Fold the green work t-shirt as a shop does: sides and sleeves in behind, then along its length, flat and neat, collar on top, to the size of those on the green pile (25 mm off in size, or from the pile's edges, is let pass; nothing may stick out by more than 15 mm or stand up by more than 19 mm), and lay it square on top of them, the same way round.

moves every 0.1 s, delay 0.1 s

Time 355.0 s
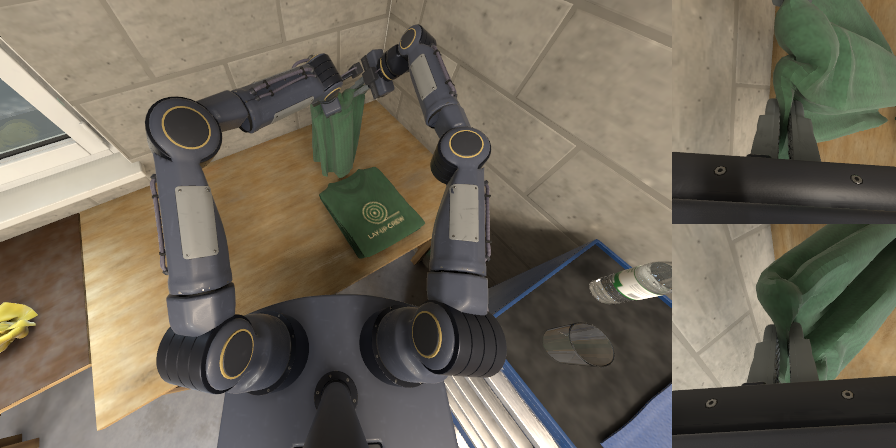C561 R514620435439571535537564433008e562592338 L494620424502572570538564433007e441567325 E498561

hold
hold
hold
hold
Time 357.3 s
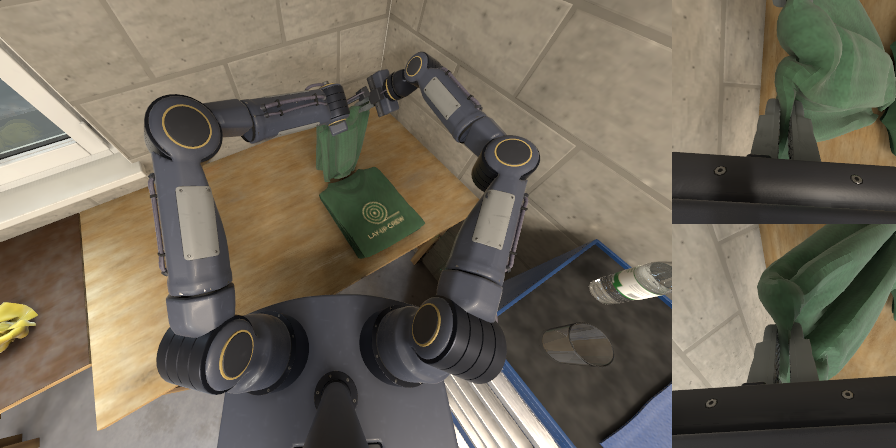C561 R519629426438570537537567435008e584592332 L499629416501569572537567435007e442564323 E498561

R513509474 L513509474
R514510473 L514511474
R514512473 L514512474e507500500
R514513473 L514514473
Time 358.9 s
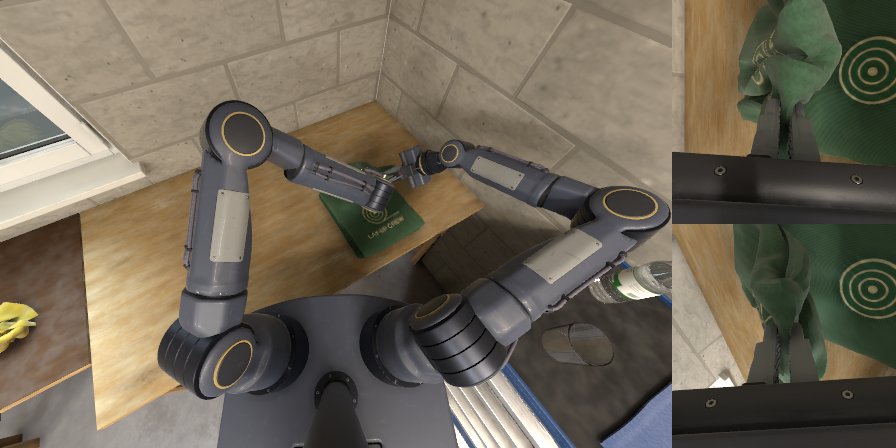C561 R544659383443574535538562431008e618590300 L523660372499574567539562432007e462567325 E498561

R515524480500504494500 L507524475495496504500
R515522482501505493500 L505522477495495504500
R515522482501505493500 L505523476494495504500
R514520483501504494500 L505521478495496504500
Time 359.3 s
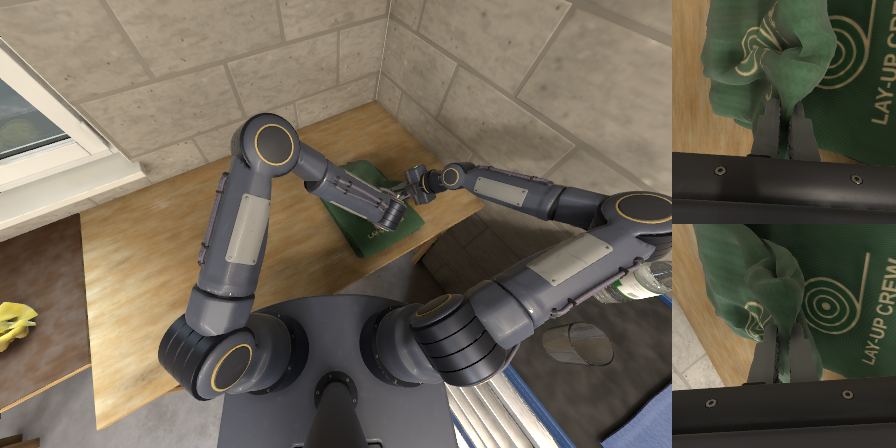C561 R551670374452579538540559429008e619586296 L527670361492578561540559430007e472573325 E498561

R514521483500504493500 L506521479495497504500
R512520484500503494500 L506519481495497503500
R510519485500503494500 L505519481495496503500e514518502
R509516486500503494500 L505516484495497502500
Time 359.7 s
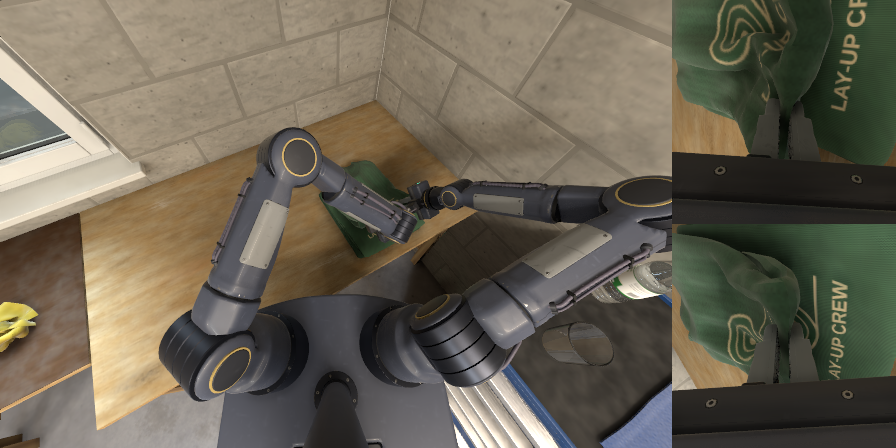C561 R557679367461582542541556428008e615578297 L529680352484582554541556428007e480580325 E498561

R507514488499503495500 L504514486496498502500
R508513488499503496500 L504513486496498502500
R509513488499502495500 L504513486496498502500
R509512489500502495500 L503511488496498501500
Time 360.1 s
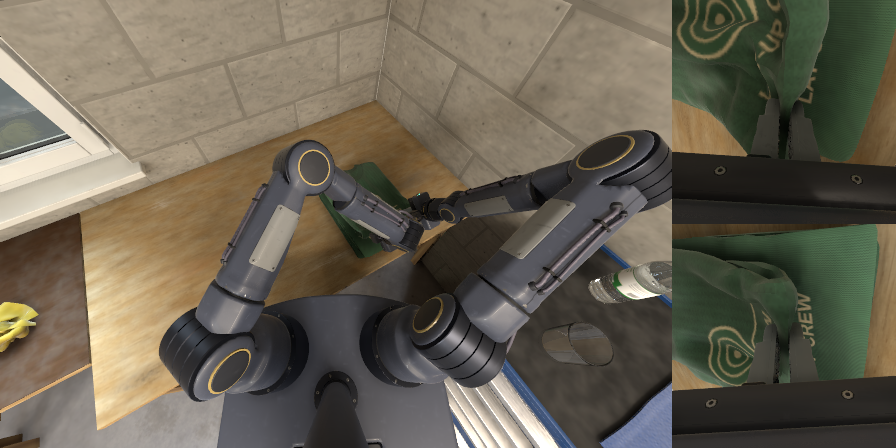C561 R560686363468585543541553426008e599566309 L531686347479585549542553426007e485586325 E498561

R507511490500502496500 L503510489497498501500
R505507493500502496500 L502507492498499501500
hold
hold
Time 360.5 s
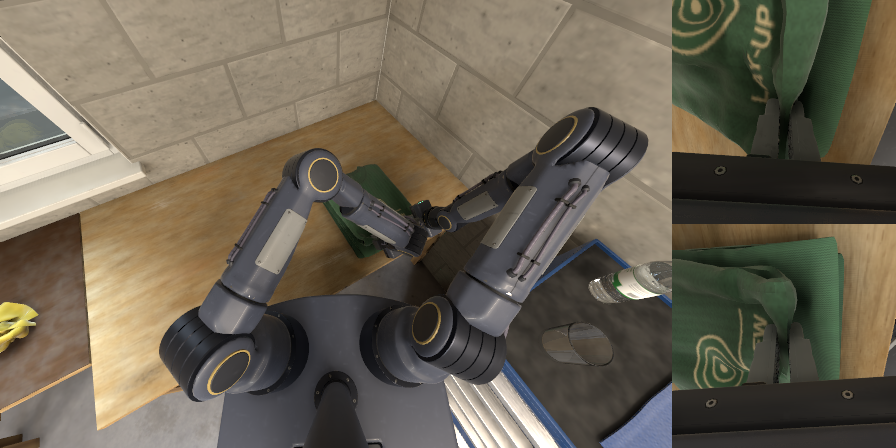C561 R564691359475586544542550425008e588564316 L533692342475586544543550425007e488590325 E498561

hold
R500499499
hold
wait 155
Le491512508
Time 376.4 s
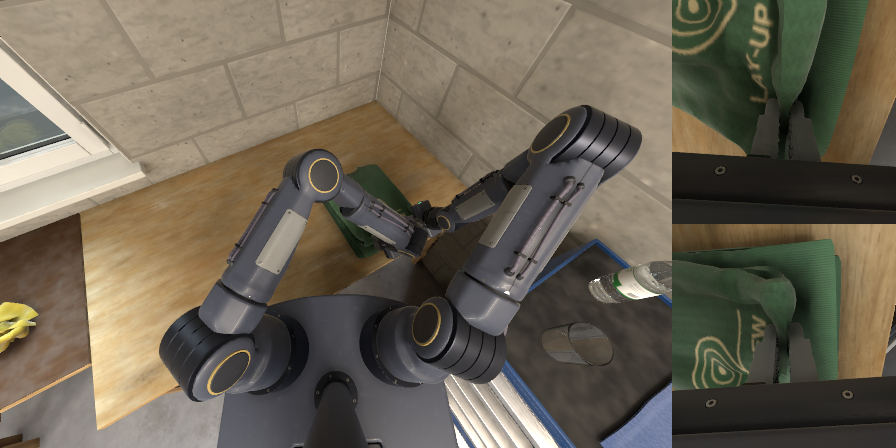C561 R564691359475587544542550425008e587564316 L533692342475587544543550425007e488590325 E498561

Le484527515
Le480536517
Le480540515
Le481542512
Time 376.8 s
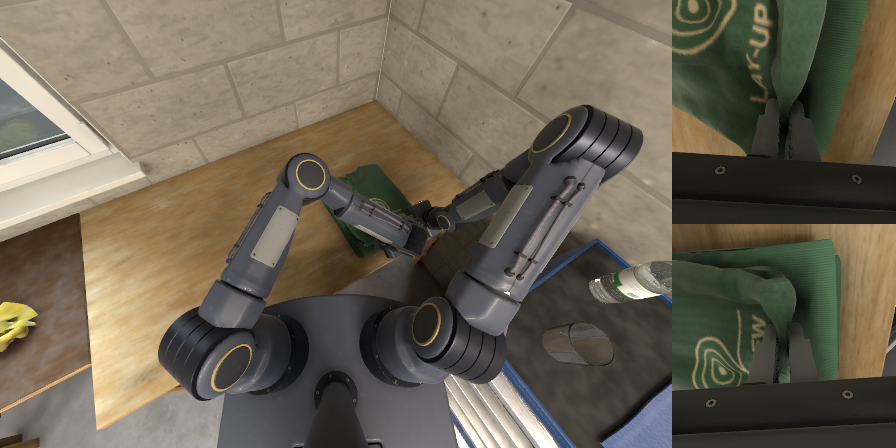C561 R564691359475587544543550425008e587564316 L533691342475587543543550425007e483599330 E498561

Le482544508
Le485545504
Le488545500
Le490546496
